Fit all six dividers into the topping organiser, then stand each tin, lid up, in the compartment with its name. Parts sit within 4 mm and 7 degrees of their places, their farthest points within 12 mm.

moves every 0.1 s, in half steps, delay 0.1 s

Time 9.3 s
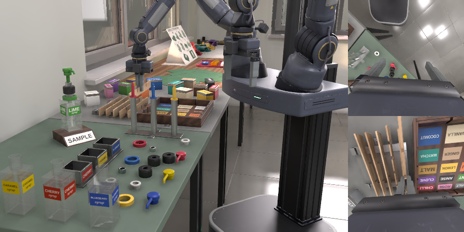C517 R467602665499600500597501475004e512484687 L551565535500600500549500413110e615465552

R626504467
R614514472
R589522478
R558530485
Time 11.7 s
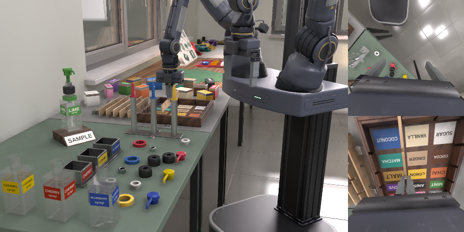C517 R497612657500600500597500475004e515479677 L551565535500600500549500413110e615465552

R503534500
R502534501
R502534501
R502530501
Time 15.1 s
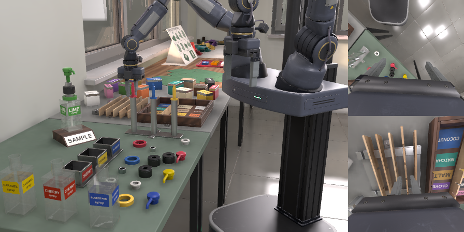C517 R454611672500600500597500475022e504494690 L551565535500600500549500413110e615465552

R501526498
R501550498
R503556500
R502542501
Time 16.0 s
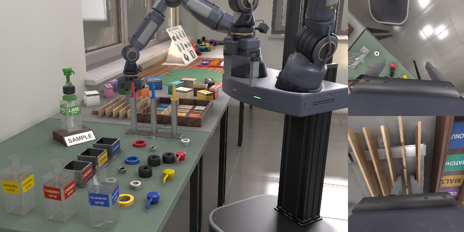C517 R454622672500600500597500475022e500501689 L551565535500600500549500413110e615465552

hold
R503500500
hold
hold
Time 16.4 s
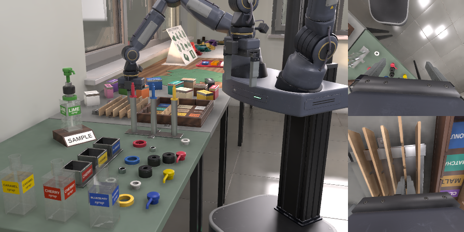C517 R454622672500600500597500475004e500501689 L551565535500600500549500413110e615465552

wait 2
R502480501
R503458500
R504436498500502500500
R510424497500508500500
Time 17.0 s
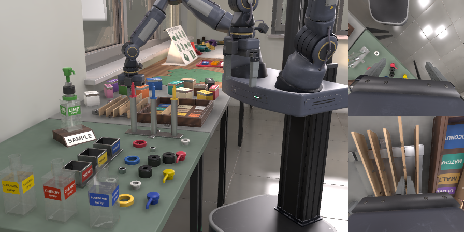C517 R454617672500600500597500475004e501499689 L551565535500600500549500413110e615465552

R530430491500534500500
R551444484500560500500
R562466480500576500500
R560480481500578500500
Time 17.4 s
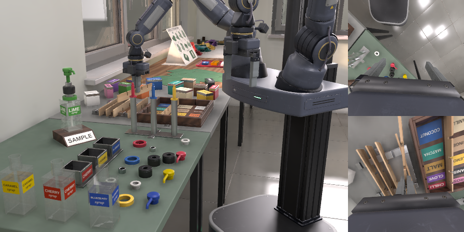C517 R461604670500600500585500448004e509487688 L551565535500600500549500413110e615465552

R558492482500580500500
R554496484500580500500
R551498484500580497500
R550498486500578497500
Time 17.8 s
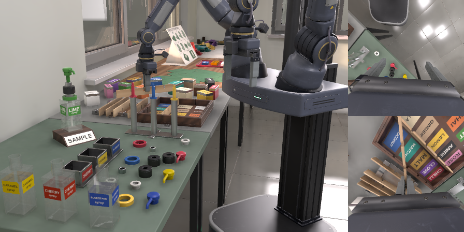C517 R473602666500600500544500410004e515480681 L551565535500600500549500413110e615465552

R550500486500580500500
R550500486500580500500
R547498486500580500500
R547498486500580500500
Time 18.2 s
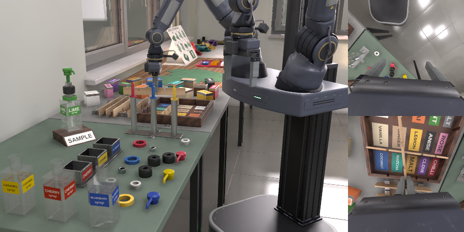C517 R482602663500600500488500401004e519476675 L551565535500600500549500413110e615465552

R545498485500578500500
R547498486500580500500
R547498486500578500500
R550500486500580500500
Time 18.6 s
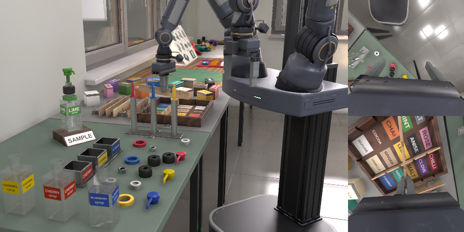C517 R492602660500600500436500423004e524473667 L551565535500600500549500413110e615465552

R550500486500578500500
R552500485500580500500
R554502484500578500500
R559506483500578500500
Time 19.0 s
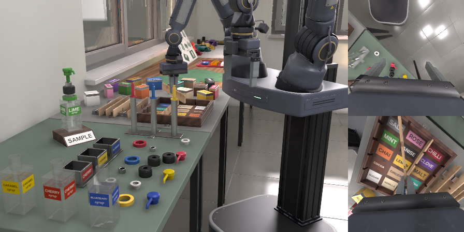C517 R502603656500600500405500470004e529471659 L551565535500600500549500413110e615465552

R565512480500576500500
R563520481500570500500
R548530487500546500500
R529534492500522500500
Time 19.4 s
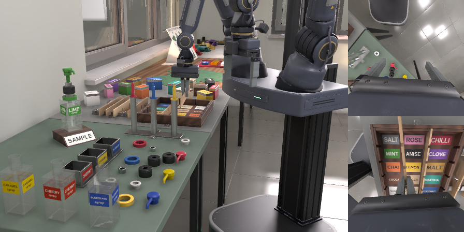C517 R514606652500600501402500521004e533471651 L551565535500600500549500413110e615465552

R512524497
hold
R502500501
hold
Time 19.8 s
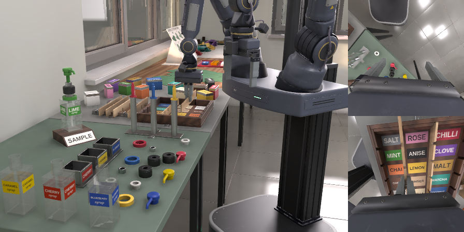C517 R517610652500600501403500525004e528474650 L551565535500600500549500413110e615465552

hold
R500508503
R502516504
R502524504
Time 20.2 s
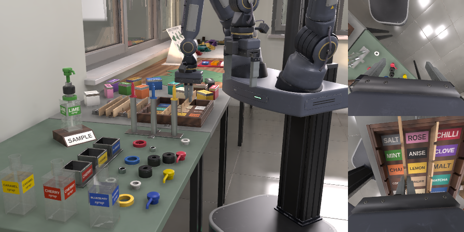C517 R517611652500600501403500525004e527474650 L551565535500600500549500413110e615465552

R502530501
R502534501
R502536501
R502534501
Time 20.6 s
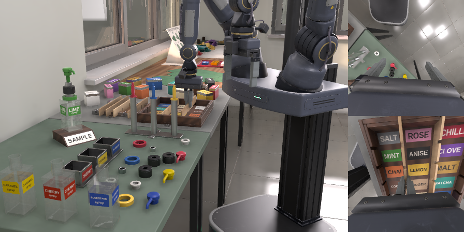C517 R517617652500600501403500525004e520480651 L551565535500600500549500413110e615465552

R502530501
R502520501
hold
hold
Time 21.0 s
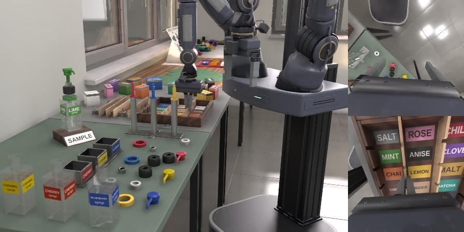C517 R517621652500600501403500525004e514484652 L551565535500600500549500413110e615464552

R502512501498502499500
hold
hold
R502506501500500500515
R502502501
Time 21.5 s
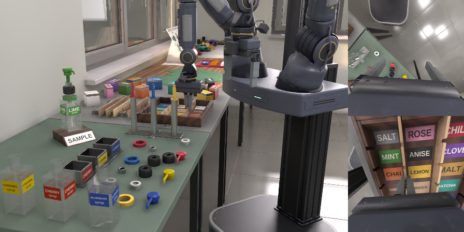C517 R517621652500600501403500525004e515484652 L551565535500600500549500413110e615465552

hold
hold
hold
hold
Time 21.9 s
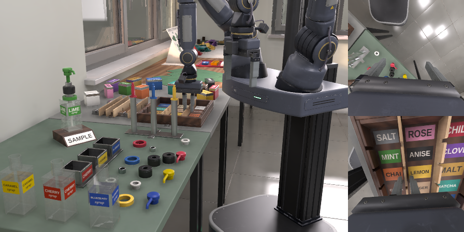C517 R517621652500600501403500525019e514484652 L551565535500600500549500413110e615465552

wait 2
R502474501
R498448503
R482426506
R462422513500500500503e580442502
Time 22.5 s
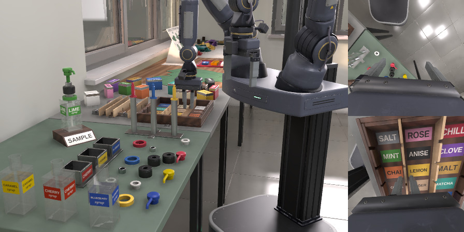C517 R516616652500600501403500525019e520479651 L551565535500600500549500413110e615465552

R424438522e544466515
R392462534500500500500e498496516
R372484539
R371494541
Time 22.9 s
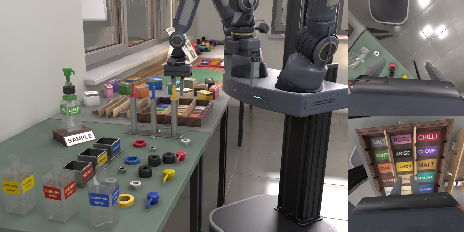C517 R502604656500600500403500525022e529472653 L551565535500600500549500413110e615465552

R374502541
R378504539
R392512534
R412520527
